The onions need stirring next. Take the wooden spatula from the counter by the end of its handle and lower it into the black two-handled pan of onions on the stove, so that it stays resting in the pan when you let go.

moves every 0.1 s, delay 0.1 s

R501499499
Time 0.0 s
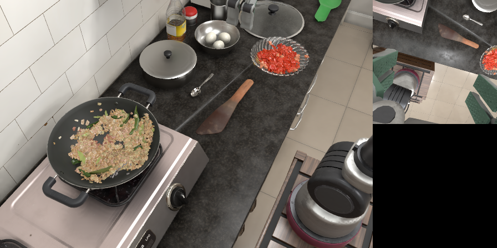C552 R532614411500600500549500587112

R502503504500499500500
R505510512500497500495
R508519523500494500500
R511528532500490500493
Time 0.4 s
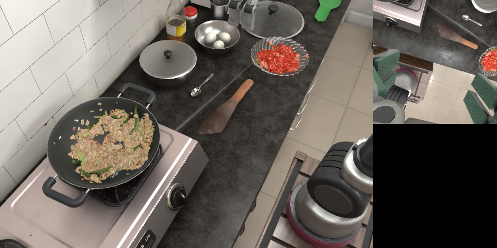C552 R533618415500600499545500589107

R513537540501486500500
R514543545501482500492
R515547547502478500500
R515550546502475500490
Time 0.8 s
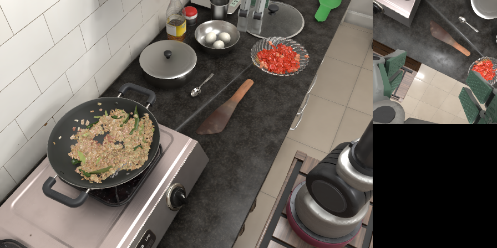C552 R538635433500600499523501597093

R515552543502472499500
R513553541502470499490
R512554539502469500500
R511554536502469500491
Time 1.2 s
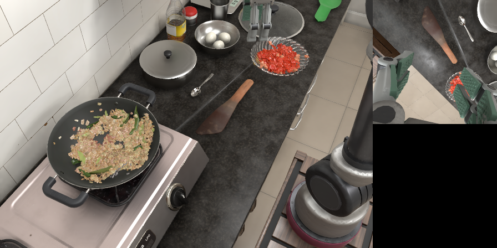C552 R543654448501600500489500599076

R510555533502469500500
R509557530502469500491
R509560527502469500500
R508563525502470500493
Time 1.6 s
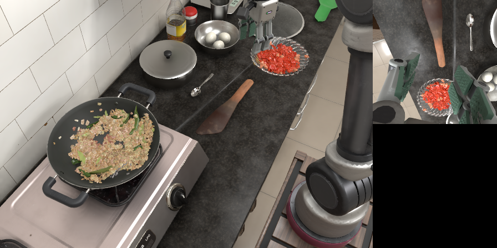C552 R547677461500600501449499586059

R506565521501472500500
R505566518501476500500
R504564513502482500500
R503559509502490500500
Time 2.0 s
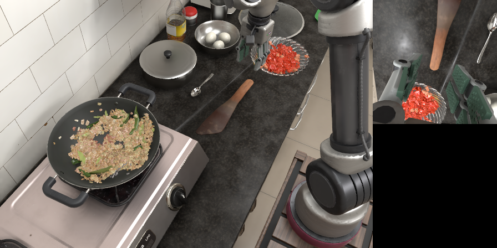C552 R550706471500600501420499561053

R502550505501496500500
R501542502
R501530501501499500500
R500520500
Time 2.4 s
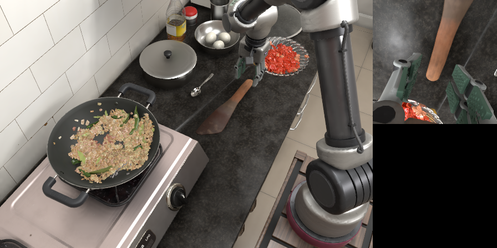C552 R550723472500600501418499558053

R500510499
hold
hold
hold
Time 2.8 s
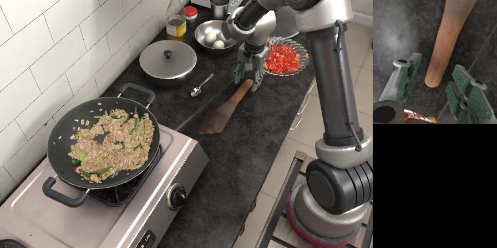C552 R550727473500600502418499557053

hold
hold
hold
hold
R501497498
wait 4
R499500500
R498502501500501500500
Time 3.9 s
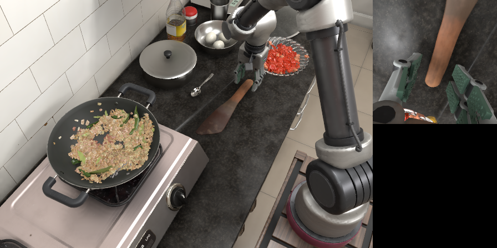C552 R550727472500600502418499557053

R497503501
R499503500
R500504499
R501505499
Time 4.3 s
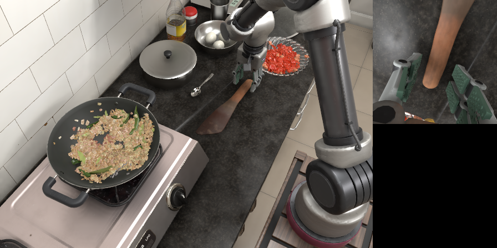C552 R549729473500600501418499558053

R500505499
R500504499
R500504499
R500504499
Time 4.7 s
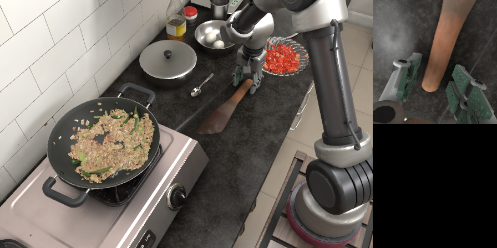C552 R549731473500600501418499558053

R500504499
R500498499
hold
hold
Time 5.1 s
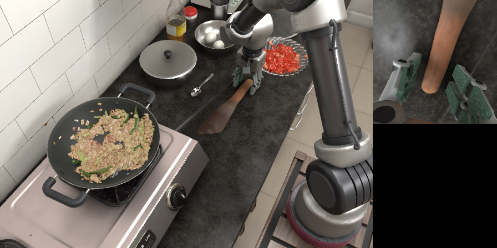C552 R549732473500600500418500558053

hold
hold
hold
R501502499
R501505499501500501460
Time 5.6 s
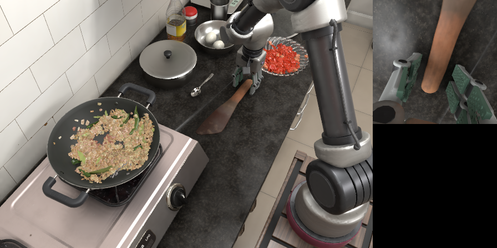C552 R549732473500600501418499558053

R501505499501500501460
R500505499501500500460
R500505499
hold
